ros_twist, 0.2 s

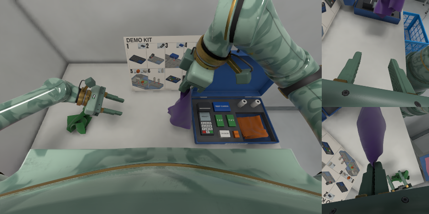R 320 -68 362, 8 25 -97, -96 30 0, 2. L 342 175 190, 0 -81 -58, -100 0 0, 51. Base. Head 0 63. Camera 96 0 671, 45 0 -89, 0 -100 0

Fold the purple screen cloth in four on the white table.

right_twist: {linear: {x: -0.001, y: -0.004, z: 0.003}, angular: {x: -0.02, y: 0.00, z: 0.75}}
right_gripper: {position: 0.004}
left_twist: {linear: {x: 0.000, y: 0.000, z: 0.000}, angular: {x: 0.00, y: 0.00, z: 0.00}}
left_gripper: {position: 0.051}
cmd_vel: {linear: {x: 0.000, y: 0.000}, angular: {z: 0.00}}
head: {pan: 0.00, tilt: 0.00}
